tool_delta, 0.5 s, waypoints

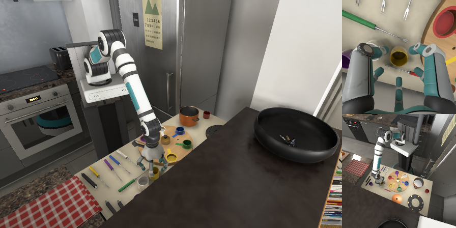R -85 732 633, 0 100 0, 97 0 25, 82, tips 0 -49 147, 46 -15 146, 29 40 146, -28 39 146, -47 -15 147. Base. Camera 809, 0 55 83, 100 0 0

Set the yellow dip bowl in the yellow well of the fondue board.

R500499513500500500489t500507500i494502500m496495500r504495500l507502499 B500500500
